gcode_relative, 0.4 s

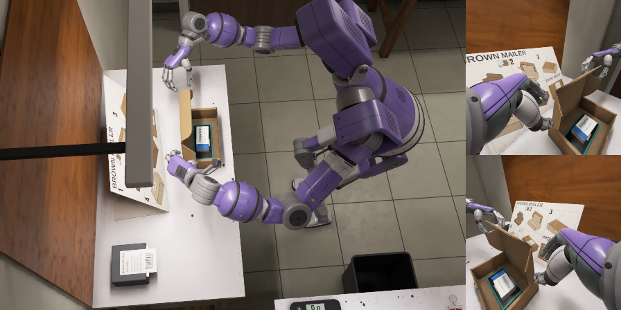R 616 -134 172, -14 59 -80, 90 41 14, 38, tips 15 20 125, 21 74 126, 4 74 125, -12 74 122. L 616 154 172, -13 -59 -80, -90 41 -15, 39, tips 15 -20 124, 24 -74 125, 6 -75 125, -10 -40 66. Base. Camera 554 836 1614, -6 -43 -90, -100 8 3

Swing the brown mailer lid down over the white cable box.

T1 G91 G1 X-0.9 Y11.3 Z0.9 A0.1 B0.1 C0.0 S38.4
T1 M100 (index) 0.0 -1.1 0.0
T1 M100 (middle) 0.0 -1.1 0.0
T1 M100 (ring) 0.0 -0.9 0.1
T2 G91 G1 X-1.0 Y-10.4 Z0.0 A0.2 B0.1 C-0.1 S37.1
T2 M100 (thumb) 0.0 -2.6 0.0
T2 M100 (index) -0.5 1.9 0.0
T2 M100 (middle) 0.0 1.3 0.0
